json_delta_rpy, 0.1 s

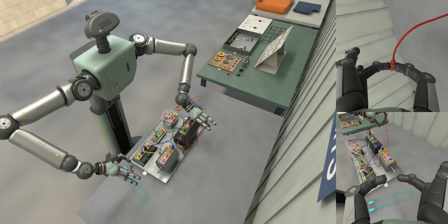R 432 -321 252, 44 75 -49, 87 -50 2, 21, tips 0 -20 129, 23 102 129, 0 18 130, -23 101 130. L 650 120 214, 89 -15 -42, -34 38 -86, 5, tips 0 13 128, 23 -78 145, 0 -9 130, -23 -77 145. Base. Camera 905 -640 1247, -38 54 -75, 84 55 -4

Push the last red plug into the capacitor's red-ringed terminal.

{"right": {"position": {"x": 0.2, "y": -0.6, "z": -0.2}}, "left": {"position": {"x": 6.1, "y": -15.4, "z": -0.9}, "rotation": {"roll": 2.4, "pitch": 1.4, "yaw": 1.2}, "grip": 0.00}}
